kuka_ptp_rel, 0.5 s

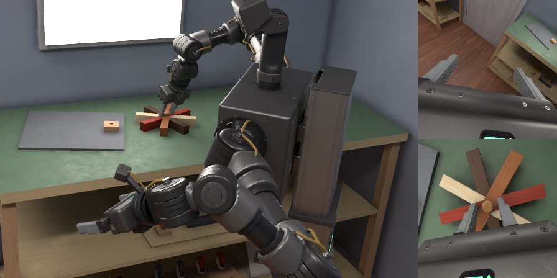R joints 117 65 -127 118 -71 -20 -8, 494 -491 49, 35 -23 -91, -54 -84 0, 40. L joints 107 132 -62 130 -65 35 -86, 254 538 271, 81 -32 -50, -32 -94 10, 110. Torso joints 626. Base. Camera -222 1559 983, 23 -87 -43, -95 -29 8

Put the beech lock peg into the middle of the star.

R: PTP_REL {A1 4.53, A2 0.34, A3 1.82, A4 1.73, A5 -5.05, A6 3.73, A7 1.54}
R: GRIP(69.6)
L: PTP_REL {A1 0.01, A2 0.03, A3 -0.06, A4 -0.03, A5 0.00, A6 0.01, A7 -0.07}
